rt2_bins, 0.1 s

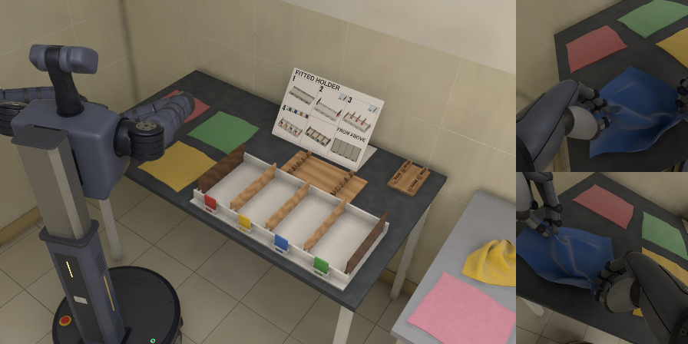R 379 65 41, 11 24 -97, 91 -41 0, 0, tips 17 44 122, 23 60 126, 6 58 125, -10 43 56, -22 41 51. L 481 167 60, -14 -28 -95, -90 44 0, 0, tips 18 -44 122, 23 -59 125, 6 -56 124, -10 -43 56, -22 -42 51. Base. Camera -1064 -816 1336, 74 15 -66, 22 -97 2

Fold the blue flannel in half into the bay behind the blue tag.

0 128 128 128 128 128 128 255 128 128 128 128 128 128 128 128 128 128 128 128 128 128 128 130 127 125 128 128 128 255 128 128 128 128 128 128 128 128 128 128 128 128 128 128 128 128 128 128
